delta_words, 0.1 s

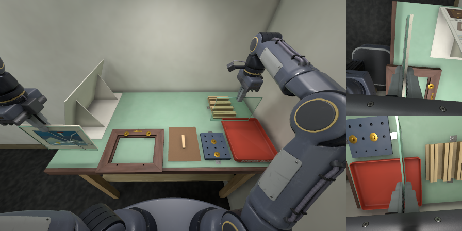R 303 364 461, 0 100 0, 0 0 100, 2. L -438 341 274, 0 100 0, 0 0 100, 6. Base. Head 0 46. Camera 1451, 0 72 69, 100 0 0

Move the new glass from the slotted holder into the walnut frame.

R up 1 near 1 close 2 L left 1 up 1 near 1 tipaway 0 close 6 B454516500 E501500
